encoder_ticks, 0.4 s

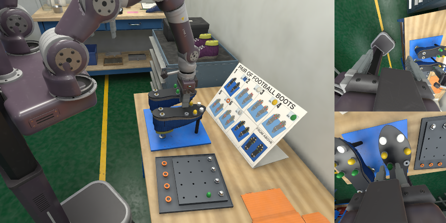R joints 14 43 22 90 0 24 20, 463 -291 188, 1 0 -100, -57 -82 0, 29. L joints -9 9 9 120 0 42 44, 371 138 390, 0 0 -100, 57 -82 0, 94. Torso joints 890. Base. Camera -140 -749 724, 58 53 -62, 69 -72 3
2210,2537,2301,3074,2050,2321,2279,29,1943,2146,2150,3415,2048,2529,2550,94,890,0,0,2048

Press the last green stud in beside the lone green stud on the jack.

2317,2472,2311,3130,2052,2322,2170,29,1942,2146,2150,3415,2048,2529,2550,94,890,0,0,2048
